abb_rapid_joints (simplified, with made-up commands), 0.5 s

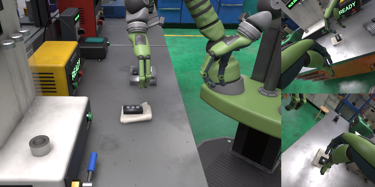R joints 49 15 57 106 -9 42 -43, 572 -241 110, -1 -2 -100, 66 75 -2, 48, tips 15 10 146, 23 72 144, 6 72 143. L joints -24 9 18 118 -39 34 31, 464 -27 145, 0 0 -100, -84 55 0, 22, tips 15 -22 147, 23 -59 144, 6 -59 144. Torso joints 320. Camera 1117 272 503, -62 -59 -51, -70 72 2
T_ROB_R: MoveAbsJ [48.8,14.7,56.6,106.4,-9.2,41.9,-43.3], v10, fine, tool0;
T_ROB_R: g_MoveTo 47.5;
T_ROB_R: Set_thumb [14.9,9.8,146.1];
T_ROB_R: Set_index [23.0,72.3,143.7];
T_ROB_R: Set_middle [6.0,72.4,143.2];
T_ROB_L: MoveAbsJ [-24.2,9.4,17.9,117.6,-38.5,34.5,31.1], v10, fine, tool0;
T_ROB_L: g_MoveTo 21.7;
T_ROB_L: Set_thumb [14.7,-22.4,146.5];
T_ROB_L: Set_index [23.2,-58.9,143.6];
T_ROB_L: Set_middle [6.1,-59.3,143.7];
Set_torso [320.0];

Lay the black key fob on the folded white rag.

T_ROB_R: MoveAbsJ [53.4,9.1,59.7,108.0,-2.5,44.1,-47.2], v80, fine, tool0;
T_ROB_R: g_MoveTo 47.4;
T_ROB_R: Set_thumb [15.1,8.8,145.7];
T_ROB_R: Set_index [22.9,72.7,143.6];
T_ROB_R: Set_middle [6.0,72.4,143.1];
T_ROB_L: MoveAbsJ [-24.2,9.5,17.9,117.6,-38.6,34.5,31.1], v10, fine, tool0;
T_ROB_L: Set_thumb [14.8,-22.2,146.8];
T_ROB_L: Set_index [23.2,-59.0,143.6];
T_ROB_L: Set_middle [6.1,-59.7,144.1];
